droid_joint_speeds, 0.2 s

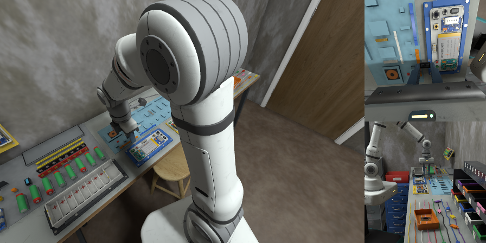R joints -24 10 121 0 49 92, 435 170 47, 0 0 -100, -92 -39 0, 24. Torso joints 349. Camera -3 120 557, 63 -26 -73, -38 -92 0

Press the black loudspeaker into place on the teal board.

[-0.20, -0.38, 0.53, 0.00, -0.14, 0.20, 0.85, 0.000]
